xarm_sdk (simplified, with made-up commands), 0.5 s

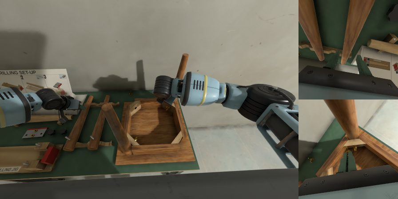R 569 -111 156, 44 -19 -88, -61 -78 -14, 3. L 580 411 91, 43 1 -90, 0 100 1, 52. Base. Camera 170 -4 615, 66 -3 -75, -5 -100 0
right.set_servo_cartesian([568.8, -111.0, 156.0, -170.8, -27.2, -42.6])
right.set_gripper_position(22)
left.set_servo_cartesian([580.0, 411.3, 90.5, 179.6, 25.6, -179.9])
left.set_gripper_position(399)
base.move(0.0, 0.0, 0.0)

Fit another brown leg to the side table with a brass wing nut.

right.set_servo_cartesian([568.7, -111.1, 156.0, -170.7, -27.1, -42.6])
right.set_gripper_position(0)
left.set_servo_cartesian([579.9, 409.6, 72.9, 179.6, 25.5, -179.8])
base.move(0.2, 0.3, 0.0)
